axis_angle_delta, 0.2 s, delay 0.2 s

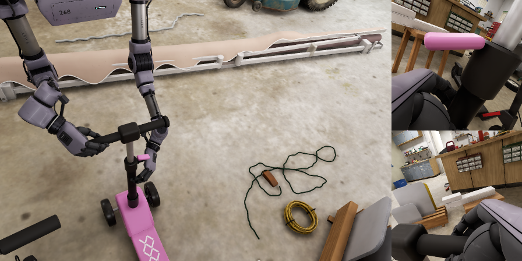R 464 -99 753, 3 78 -63, 100 -4 0, 16, tips 15 29 124, 22 65 126, 5 55 126, -11 49 119, -29 53 109. L 463 -4 460, -3 -86 -51, -100 4 0, 36, tips 15 -25 124, 23 -74 125, 5 -77 125, -13 -74 122, -33 -70 110. Base. Camera 1044 -214 1549, -48 42 -77, 51 85 15

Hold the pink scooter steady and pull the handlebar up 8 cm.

right position: 0.1 0.0 0.2; rotation: 0.04 -0.99 -0.12 0.1; gripper: 0.2; thumb: 0.7 4.2 -2.2; index: -0.2 -2.9 -1.3; middle: 0.0 -1.1 -0.6; ring: 0.0 0.0 0.1; little: -0.1 -0.1 0.0
left position: 0.5 3.8 2.1; rotation: -0.93 -0.37 -0.02 0.6; gripper: 5.5; thumb: 0.0 1.3 0.0; index: 0.1 -1.0 0.0; middle: 0.0 -0.7 0.0; ring: -0.1 -0.8 0.0; little: -0.2 -1.0 0.0
base: 0.0 0.0 0.0
